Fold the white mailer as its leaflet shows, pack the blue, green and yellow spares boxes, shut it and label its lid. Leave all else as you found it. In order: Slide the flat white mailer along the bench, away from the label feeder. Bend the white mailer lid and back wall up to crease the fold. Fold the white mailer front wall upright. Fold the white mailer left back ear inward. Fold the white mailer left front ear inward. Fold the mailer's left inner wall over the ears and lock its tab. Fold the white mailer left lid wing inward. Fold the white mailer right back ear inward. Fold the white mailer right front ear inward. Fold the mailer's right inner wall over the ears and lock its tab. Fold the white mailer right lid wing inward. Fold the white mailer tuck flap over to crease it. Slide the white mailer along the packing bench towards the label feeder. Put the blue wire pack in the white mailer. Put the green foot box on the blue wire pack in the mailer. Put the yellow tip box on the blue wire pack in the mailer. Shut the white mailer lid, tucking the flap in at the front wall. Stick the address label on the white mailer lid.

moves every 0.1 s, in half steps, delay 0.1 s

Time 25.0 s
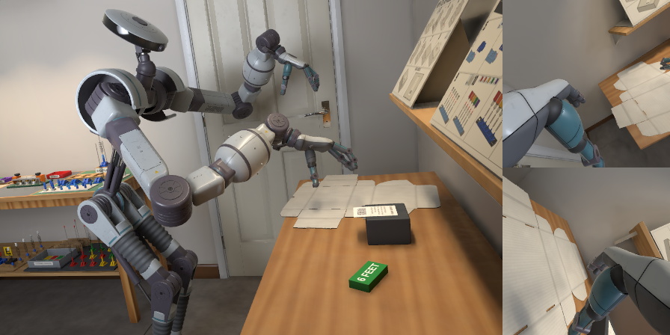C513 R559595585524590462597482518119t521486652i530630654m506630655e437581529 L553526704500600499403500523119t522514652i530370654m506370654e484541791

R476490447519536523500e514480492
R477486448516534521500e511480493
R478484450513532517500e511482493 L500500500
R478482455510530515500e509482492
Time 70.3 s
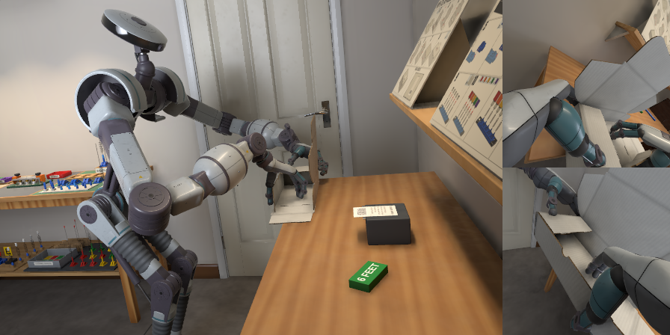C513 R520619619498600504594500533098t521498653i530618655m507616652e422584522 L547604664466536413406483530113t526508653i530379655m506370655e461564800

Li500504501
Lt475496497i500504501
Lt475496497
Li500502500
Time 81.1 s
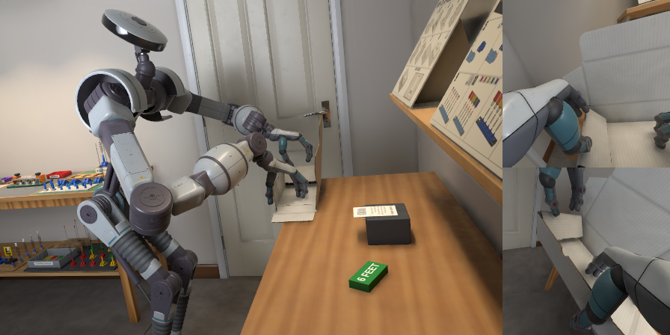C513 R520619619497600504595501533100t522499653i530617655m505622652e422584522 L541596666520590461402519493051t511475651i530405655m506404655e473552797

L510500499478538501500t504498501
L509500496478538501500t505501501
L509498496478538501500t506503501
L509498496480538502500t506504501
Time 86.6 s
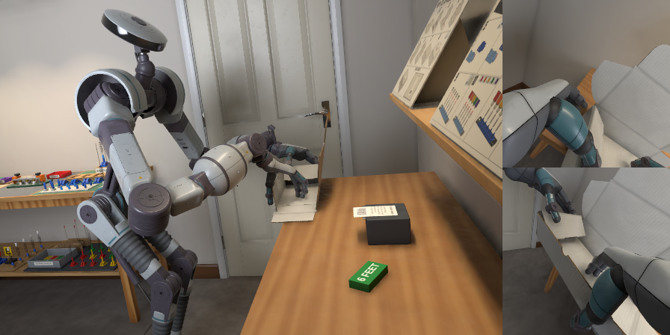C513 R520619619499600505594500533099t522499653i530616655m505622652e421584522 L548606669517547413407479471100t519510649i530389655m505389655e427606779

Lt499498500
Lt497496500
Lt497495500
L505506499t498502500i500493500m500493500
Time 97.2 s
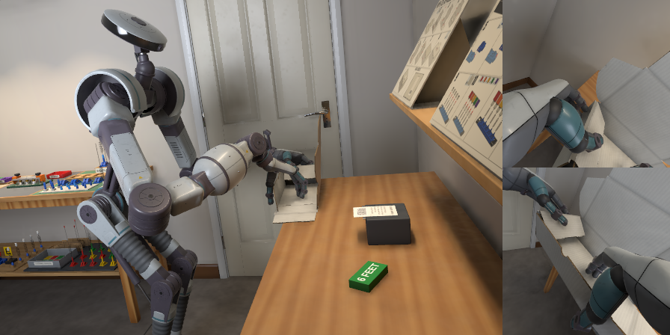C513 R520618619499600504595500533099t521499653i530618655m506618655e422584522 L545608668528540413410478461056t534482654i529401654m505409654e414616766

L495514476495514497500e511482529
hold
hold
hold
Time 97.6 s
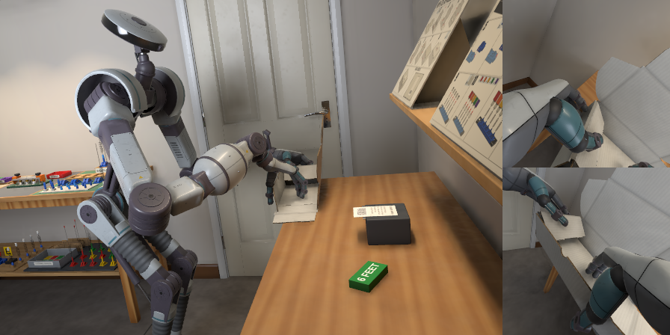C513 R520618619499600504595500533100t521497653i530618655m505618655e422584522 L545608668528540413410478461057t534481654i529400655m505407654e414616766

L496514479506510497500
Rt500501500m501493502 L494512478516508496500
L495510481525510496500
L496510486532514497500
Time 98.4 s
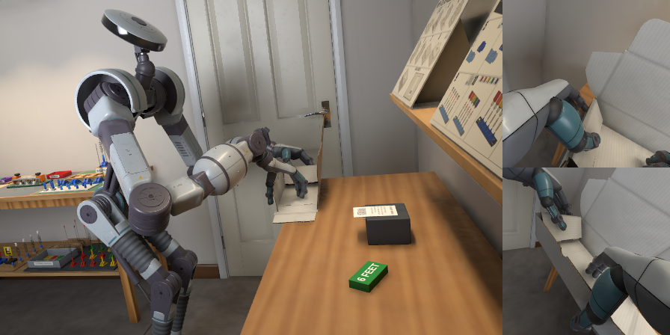C513 R520619619499600504595500533100t522498653i530618655m506618654e422584522 L544608666527569432409495459053t528479653i529399655m506412654e427614766

L501508494537508496500t493503500i501507500e546484508
L503506495539508497500m500499500e552482507
Rt500502500m500492503 L503506495539506497500t494502500
L500506496540506495500
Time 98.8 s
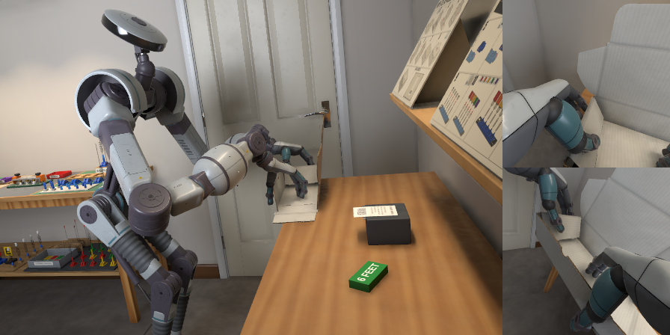C513 R520619619499600504595500533100t521497654i530618655m506619654e422584522 L544609667527583451408508462056t528481653i530400655m506411654e436612766

Rt500502500 L500508496541504496500i500505500
L502508497540502495500t493501500e544488488
L500510496535500492500
L498514496529496487500
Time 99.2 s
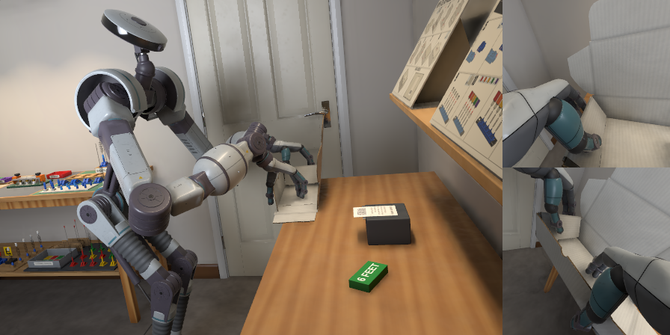C513 R520619619499600504595500533099t521499654i530618655m506619654e422584522 L544608667530591473408520465056t531482654i529401655m506410654e444610762

Rm500491504 L498520496527496481500
L498522496528500475500
Rm500491503 L500522500528510475500
L501522505526518476500t489496500i501507499m500501500e491476552
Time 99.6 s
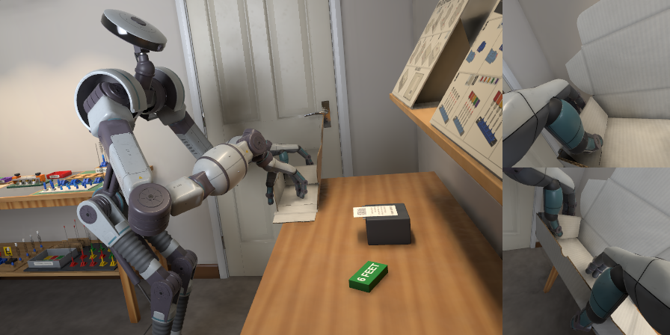C513 R520618619499600504594499533099t521499654i530618655m506618655e422584522 L543609667544589489413538469059t534484653i528399655m506410654e444611761

L505520512522528478500t488493499i502510499m500496500
Rt500500499 L506520513517534482500t486488499i502512499m500497500
L506518513514536487500t483485499i502514499m500498500
L505518512510534490500t480483499i503515498m500501499
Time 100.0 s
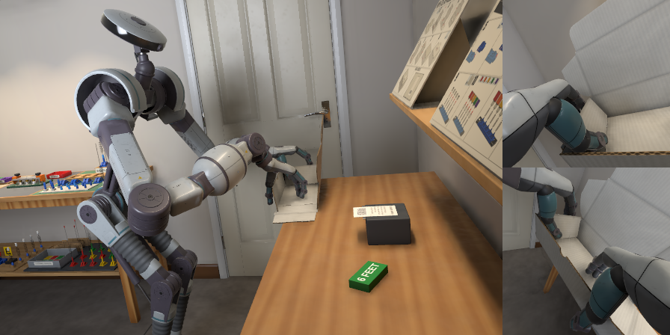C513 R520618619500600504595499533100t522498653i530618655m506619655e421584522 L543610668549587489413547486060t545484653i526400655m506408654e444604772

Rt498501500m500490502 L503518511509526489500t478483499i504515498m500502499
hold
Rt498501501 L503518506506516490500
hold
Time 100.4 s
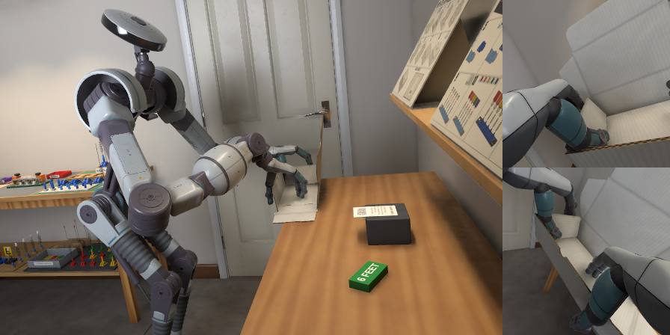C513 R520619619499600504595499533100t522497653i530618655m506618654e421584522 L543610668548587487412547491057t548481653i525400654m506409653e444602775

Rt498502501
R498538496499500525500 L504516505508510491500t475487499i504514499m500499500
R498534496501500531500 L503516502508500493500t475488499e497504498
R499534497503500532500t498504501 L500514496509488496500i504513499e501522470
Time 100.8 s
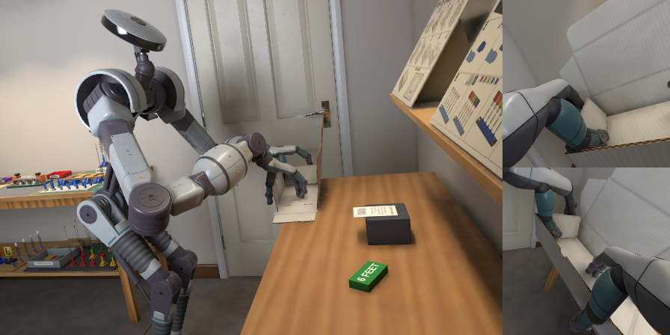C513 R520618619497600505594502533102t521496653i530618655m505619654e423584522 L543610668548587489412546488057t547481653i526400654m506409653e444603773

L501514491510476499500t477488499e505536440
Rt498505501 L503512488511472504500t478489499
Rm501489503 L504508489512472511500t481491499i503512499
R495538497t499504500 L506506490512476519500t483492500m500499501
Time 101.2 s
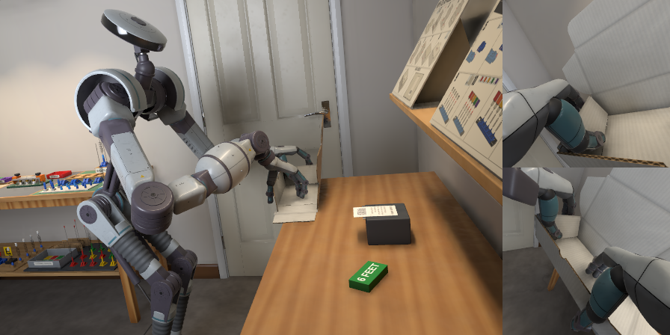C513 R520618619494600506594504533099t520499654i530618655m505619654e424584523 L542610667543590500414541471056t538480653i527400654m506408653e447612757

R495538497499500522500t500503500 L505502491512482523500t485494500i503511500m500504501
L503504495516496521500t487496500i502509500
R492540498t501501500 L500510500519514507500t488498500i502507500m500503500
Rt501500500 L499514506521530496500t488500500i502506500e505474559
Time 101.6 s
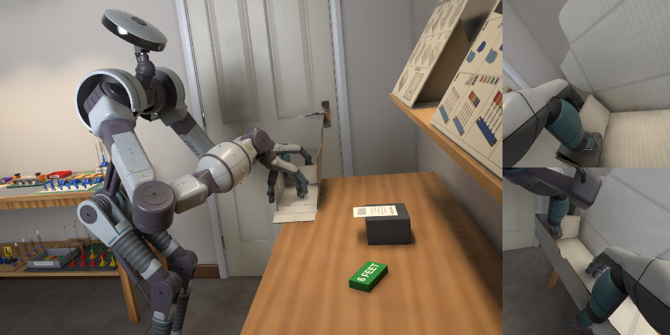C513 R520618619493600505594505533097t521501654i530618655m506618654e424583523 L542609666533594509412534467052t534479653i527402655m506412654e452613748

Rt501499500 L499514509521538496500t488501500i502505500m500499500e502466580
L501514510521538500500t485502500e505462575
Rt500499500 L502512508519536507500t482503501
Rm501490502 L503510506517528507500t479504501i504506500
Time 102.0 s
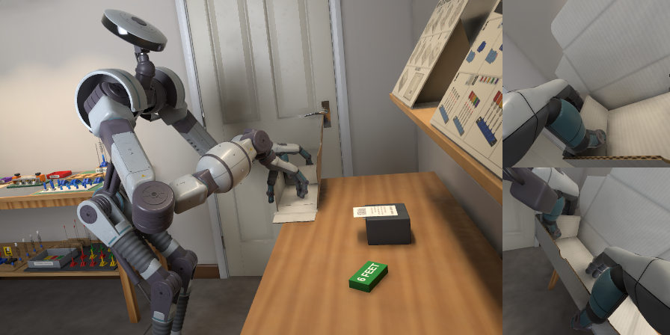C513 R520618619493600505594505533098t522499653i530618655m506618654e424583523 L542609668536593510408537488052t545478652i525400655m506411654e454607759

Rt499499499 L502510504513520505500i505505500m500493500
hold
Rt499499500
Lt475500501i505506500m500499500
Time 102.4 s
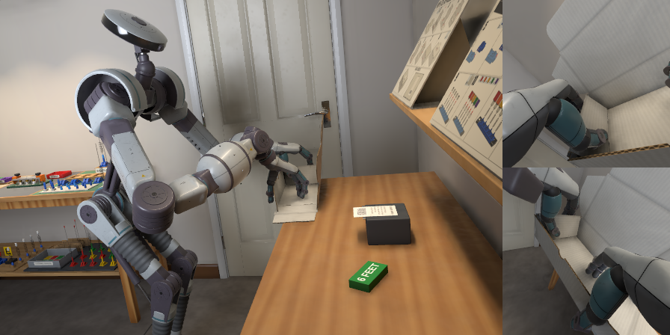C513 R520618619493600505594505533101t521497653i530618655m506618654e424583523 L542609668535593510407536492057t546479652i525400654m506404654e454606761

Lt476497501i505508500m500502500
Rm500490503 L503510502510514506500t477493500i505511499m500503499
Rt499502500 L505508503510518510500
L507506504514520512500i505510500
Rt499502500 L505506503514520512500t476495501i505508500
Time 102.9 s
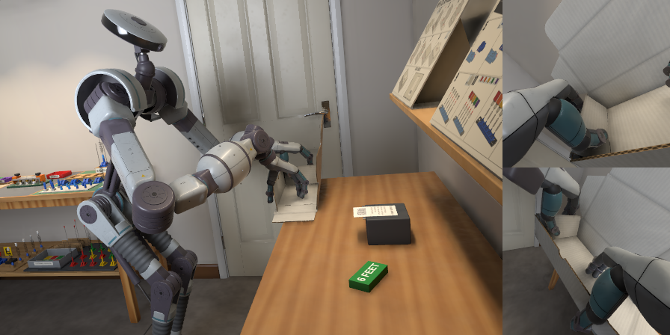C513 R520618619493600505594505533100t521497653i530618655m506618654e424583523 L542608669531595510405531495054t547478652i525402654m506407653e455605762

Rm500491503 L506506501514520512500t476497501i505507500m500499500
Rt499502500 L506508501512520511500t475498501i505506500m500499501
Lt475499501
Rt499501501 L503510499t475500501i505505500
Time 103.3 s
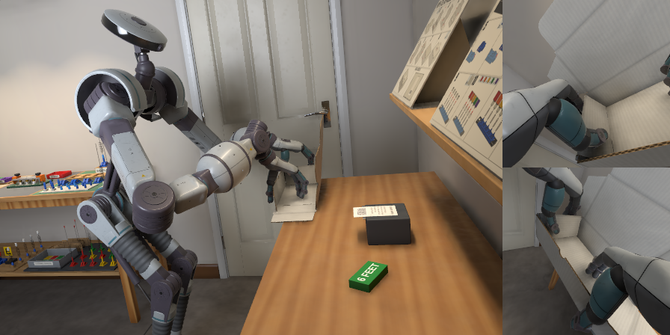C513 R520618619493600505594505533098t522499653i530618655m506617654e424583523 L543608669525596510403525500054t547478652i525402654m506406654e458603762

Lm500499500
Rm499492504 Lt475501501
Rm499493503 Li505504500
hold
Rt499502500m499493503 L503512499506506501500t475500501i505505500
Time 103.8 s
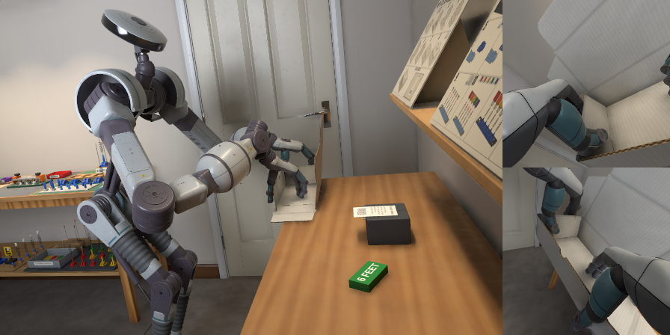C513 R520618619493600505594505533099t521498654i530618655m506617655e424583523 L543608669525596510403526500055t547479652i525402654m505405654e458603762

L504510498500496500500t475499501i505506500m500501500
Rm499494503 L504510498496488500500t476498501
L504508498491480499500e494516478
L504506498488476497500
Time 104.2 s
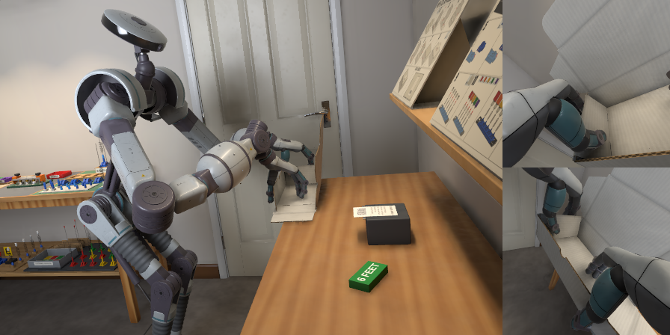C513 R520618619493600505594505533098t521499654i530618655m506617655e424583523 L543608669525597507404526488055t540480653i527403654m506406654e456607757

L505506499488474497500t483498500i502504500
Rt500500499m499495503 L505504499486472496500t487499500m500499500
L505504499486470496500t490499500m500505500
L503510499489476487500t492500500
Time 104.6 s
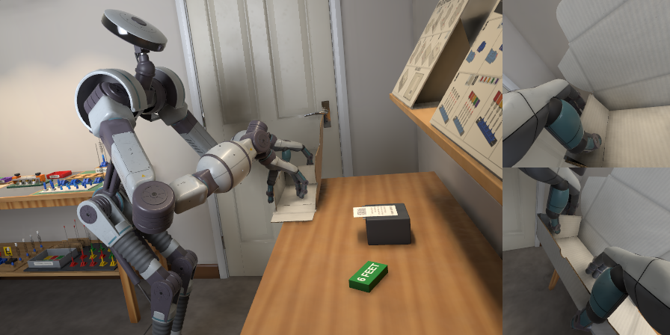C513 R520618619493600505594505533098t521499653i530618655m506617655e424583523 L543608668526597501410524465055t528481653i529405654m506406654e453612749

L499516497497486473500t494499500i500498500m500497500e472510509
Rt499500500m499496503 L496522500505502468500
L498522503508514470500t496498499
L500518504507514483500t495497499
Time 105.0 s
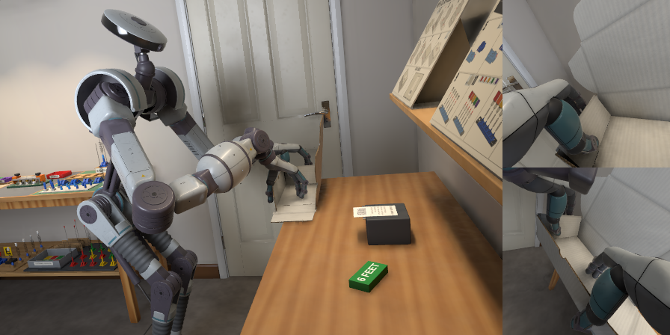C513 R520618619493600505594505533099t522498653i530618655m506617655e424583523 L542609668541591501418538458057t524482653i530404654m505404654e448613753

hold
R505504499500500500500t499501501 L505504499500500500500t492497500
Lt491497500
Rm500497501 Lt491497500
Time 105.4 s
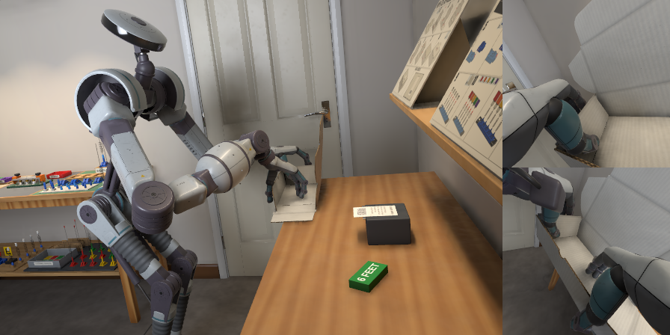C513 R520617619497600505594501534099t522497653i530618655m505615657e423584522 L542610667545589500418541461056t524480653i529403654m505404654e447613754

Rm501503498
Rm501503498 Lt492499499i501502500
R498506499500500507500m501503498 L500504500t492499499
R497512498501500510500t499501500 L499506502505510496500t492500499i502503500
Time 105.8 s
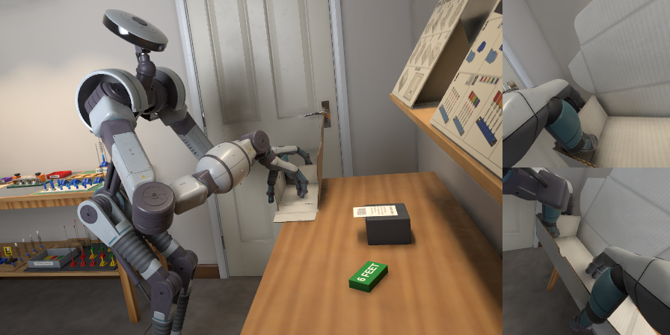C513 R521618619495600505594503533099t522498653i530618655m506617655e424584523 L543610668545589500418542460056t523479653i529402654m505404654e447613755

R495520497500500512500m500501499 L498508503507518492500t491500499
R491530495501500514500 L498508508509524489500i502504500
R491538495499500518500t498502500 L498510508507526488500i503505500
R491538495499500518500 L498514508508530486500t488499499
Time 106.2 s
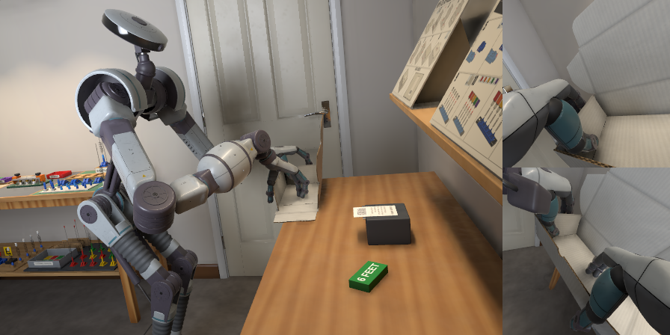C513 R520618619492599506594506533102t522497653i530618655m506621651e424583523 L543610668549587499417546468057t526481654i528403655m505404654e445610761

Rm500496504 L498516508508532486500t485498499e485458586
Rt497502500 L499516506507528488500t483498498
Rm499494505 L500516504504522489500t481498498i504504500
R496538495500500521500t497502500m499493506 Lt479498497
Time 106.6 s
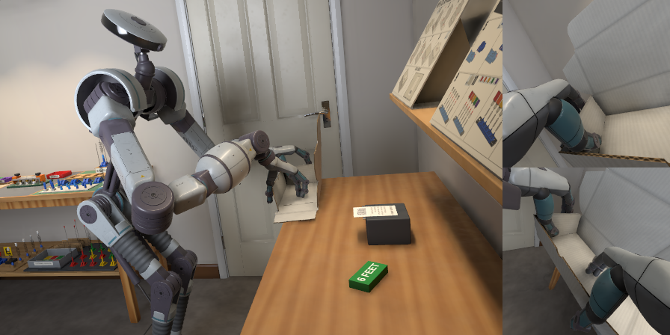C513 R519618619493600506594505533102t522498653i530618655m506622651e423584523 L543609669551586496416549477057t531481654i528403655m505404654e445607767

Rm499492506 Lt478498497i505504500
R496540495m499492506 Lt476498496i505505500
Rm499492506 L503514502504516493500t475498496i506505500
Rm500491505 L507508500503510502500t474498496
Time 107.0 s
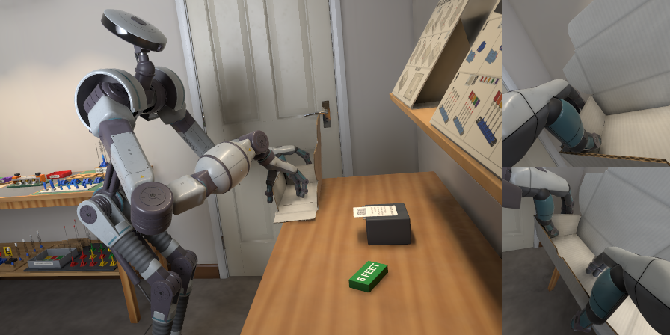C513 R520617619494600506594503533101t521498653i530618655m506621653e423584522 L543609669551586496416548476057t530481654i528403655m505404654e446607766

L510500499503504511500t473497495i506505500
Rm499491504 L512492495503498518500t473496495
Rt501500501 L513486494500494523500
Rt501500500 L511484493496492528500t477493496e541500457
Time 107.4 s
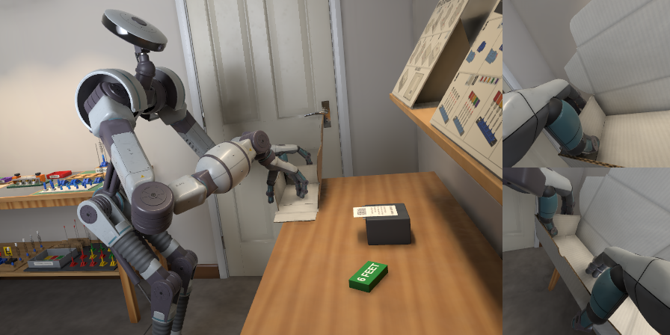C513 R520617619494600506594504533099t520499653i530618655m506620655e423584523 L543609669540592498413537468060t522484653i531405655m505404654e450610758

Rm500491503 L508484493491492527500t480492497i504503500e535498463
L506484497486494529500t485491497i503503500
Rm500491502 L507484500483500529500t489491498
Rt500499500m500490502 L508488502478508529500t493490498
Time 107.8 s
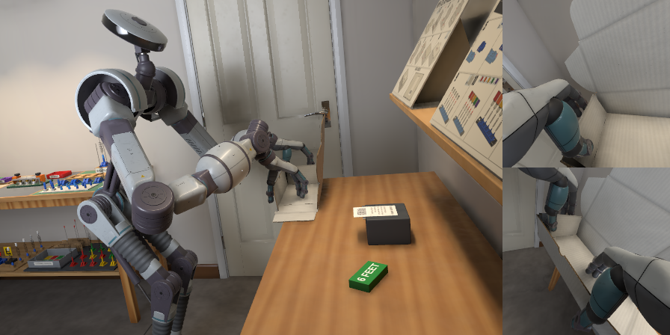C513 R520617619494600506594504533099t521499653i530618655m506619655e424584523 L544606668521597491411516457059t509483651i533403655m505404654e456611749

L509490505476512525500t495490499i501505499
Rt501499500 L508492507471514522500t497491499
Rm499490502 L508494507467512518500t499491500i500506499
Rm499489502 L507498508464508509500t500492500
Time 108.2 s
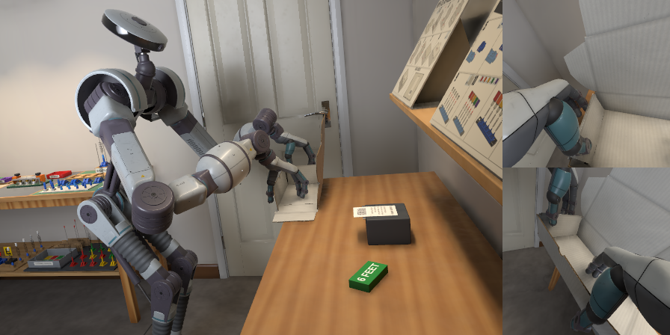C513 R520617619493600506594504533101t522498653i530618655m506619655e424584523 L544605669503596472408492461057t510480652i533402655m505404654e454612748

Rt500501500 L506502506464504502500t502493500i500507499
L504508505463500497500t504493499i499507498e439522513
L507510504462498494500t505493499
Rt499501500m500488502 L508512502461496491500t506495500i499507499
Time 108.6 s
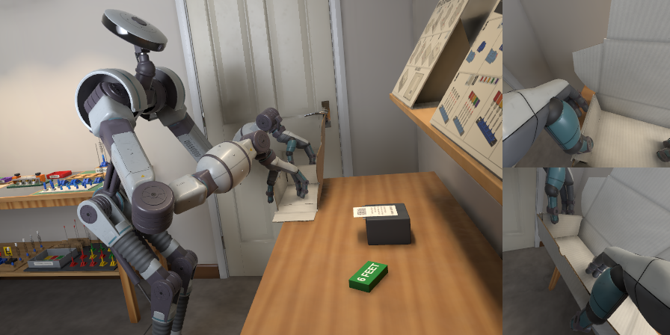C513 R520618619493600506594504533100t522498653i530618655m505619654e424584523 L544604669501588452408482465055t514478653i531403655m505404654e446615749

L509514501462498490500t505497500
L511516502463500488500
Rm500487502 L513518501462502485500t501498500
L514522499463502483500t500498500i501502501
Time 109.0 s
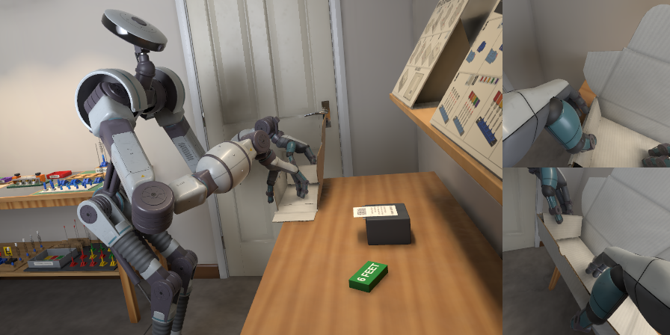C513 R520618619493600506594505533100t522498653i530618655m505620654e424584523 L546605670508569428408479468052t522478653i529407654m505404654e428621749

L513524498466500483500i501501501
Rm501486503 L509526496472498484500t496496500i502500501
Rt499500501m501485503 L507528495483498486500i502499500
L506526494492500491500t492494499
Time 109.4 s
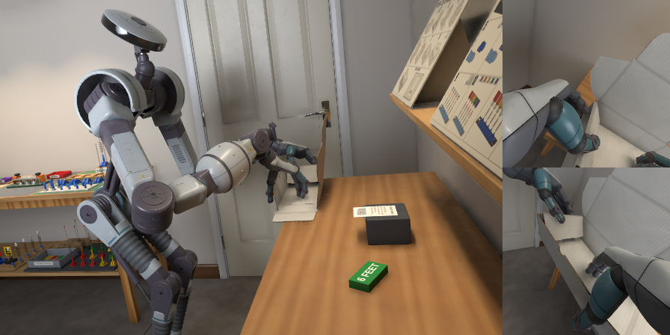C513 R520618619493600506594505533101t522498653i530618655m505620654e424584523 L548606670516551415406482471057t528482654i530407655m505404654e416624747

Rm501484503 Lt489493499i501499500
Lt487493499i500499500
Rt499502500m500482502 L508522493t486493499
Lt484493499i500499500
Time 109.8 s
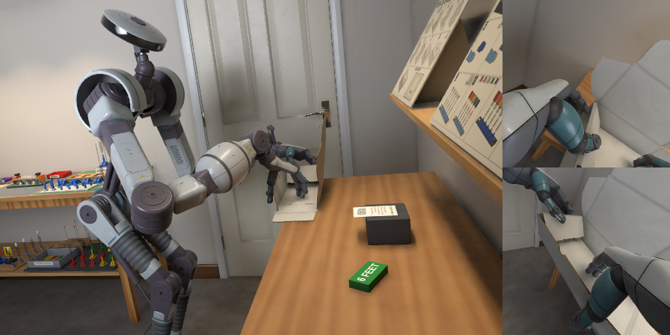C513 R520618619493600506594505533102t521497654i530618655m506621654e424584523 L547606669518548414406483471057t529482653i531405654m505404654e415625746

Lt483493498i500498500m500499500
Rt499502500m500481502 L507522495506502497500t482497498i500494500m500496500
L509522496513502494500t481501498i500490500m500492500
Rm501480502 L512524495513502494500t481507499i500486500m500490500
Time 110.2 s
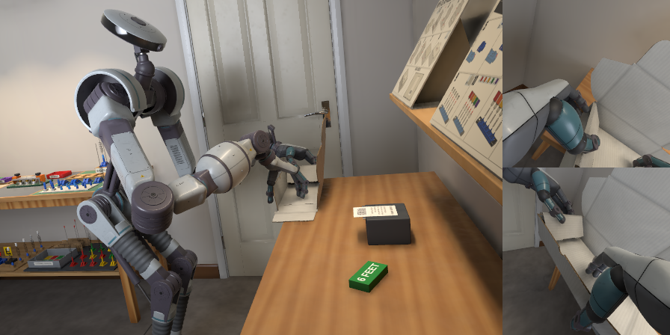C513 R520618619493600506594505533101t521498654i530618655m506620654e424584523 L548606670517550415406484471060t526482653i530401654m505401654e417624747

L511526497508500498500t481511499i500489500m500489500
L508528498503500499500t480514498i499491500m500489500
Rt499501499m500480502 L508528498501500498500t480516497i499492500m500489500
Rm500479502 L508526498499502497500t480517495i500490500m500489500
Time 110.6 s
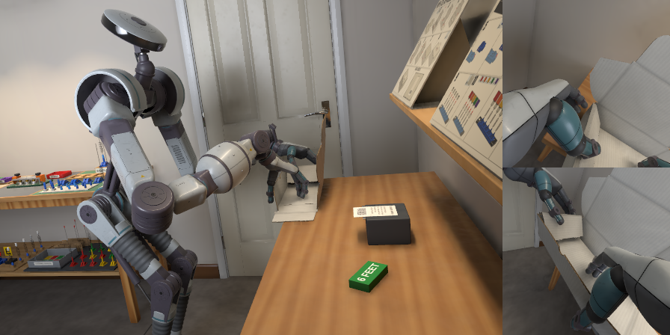C513 R520618619493600506594504533100t521499654i530618655m506620654e424584523 L549606669517553417406484470090t523498654i530387655m505387654e419624746

L507524500t481515494i500490500m500489500
L507522500498506496500t483511494
Rt500499500 L504520500496506495500t484505496i500497500
Rm500479502 L506518501497508494500t486500497
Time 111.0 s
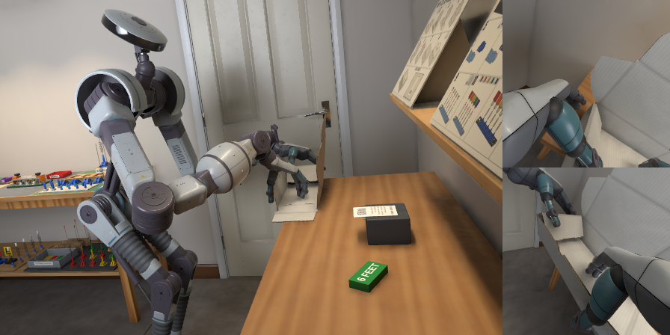C513 R520618619494600506594504533099t521499653i530618655m506619654e424584523 L550607669516552416406482471119t518514651i530375655m505376654e419624746

L504518500497508494500t487497499
L506518501t487495499
Rt499500501 L505518503496506495500t489491501
L508518502495508497500t489487502
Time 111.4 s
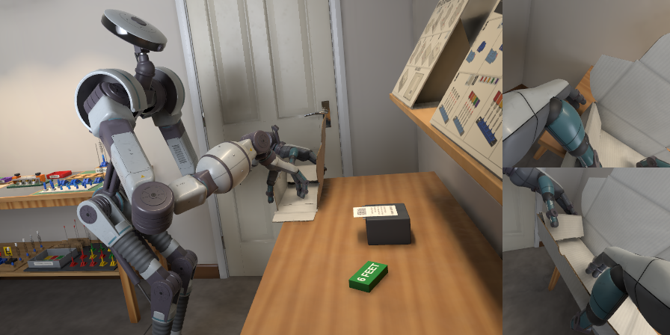C513 R520618619494600506594504533101t522498653i530618655m506619654e424584523 L551608668515550415405482473119t517520649i530375655m505375654e419624747

Rt499501501 L511518502t491485503
Rm500477501 L511518502498508496500t491484503
L513518501496510495500t491482504
Rt500503500 L514518499494514494500t491482504
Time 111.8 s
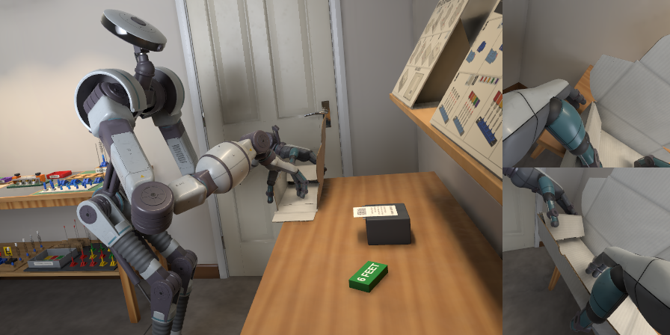C513 R520618619493600506594504533101t521497653i530618655m506619655e424584523 L550607668512548413405481476119t518517650i530375655m505375654e420623749

L515518497494514494500t490482503
L514520496493518496500t489483503
Rm499484501 L516522493491520495500t489484502
L514522492490526497500t490486502
